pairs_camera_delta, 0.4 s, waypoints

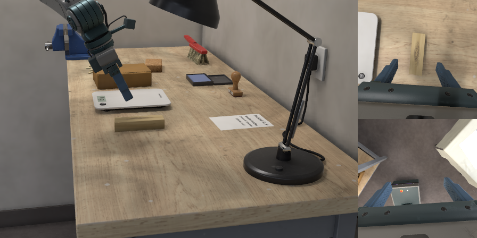R -320 109 452, -1 94 33, -54 27 -80, 110. L -135 -72 1283, 41 83 39, 22 32 -92, 80. Camera 459, 1 -94 -33

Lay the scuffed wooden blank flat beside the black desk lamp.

R: position x=+0 y=+0 z=+0 rotation rx=+0.0 ry=+0.0 rz=-0.1 | L: position x=+30 y=+73 z=+33 rotation rx=-1.3 ry=-1.3 rz=+5.7
